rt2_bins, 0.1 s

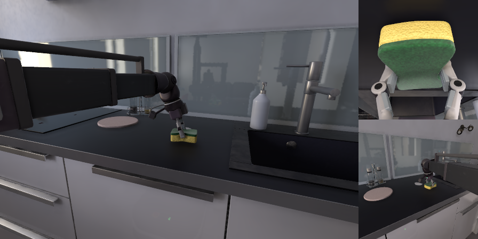R 807 -205 957, 9 -33 -94, 98 19 2, 46. Camera 212 -385 1174, 92 31 -26, 32 -95 2

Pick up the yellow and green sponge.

0 128 128 128 128 128 128 93
